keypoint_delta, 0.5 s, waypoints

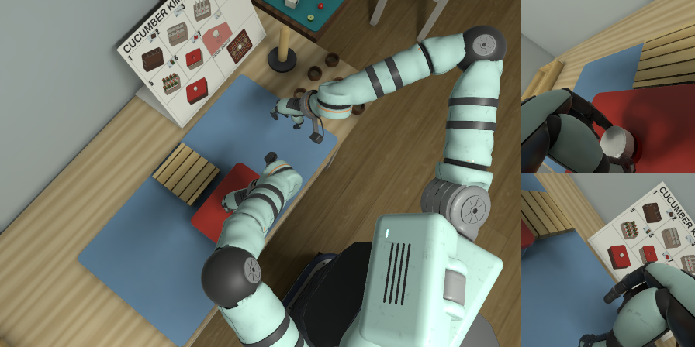R 75 944 455, 0 100 0, -89 0 45, 28, tips 13 11 104, 13 67 105, 6 37 62. L -46 992 243, 0 100 1, 97 0 24, 24, tips 13 -14 105, 12 -65 106, 5 -37 62. Base. Camera 1105, 1 95 31, 100 -1 0

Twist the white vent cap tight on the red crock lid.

R500500500496500502504500498t500499500i500500500m500500499 L500499499500500500500500500t500500500i500500500m500500500 B500500500
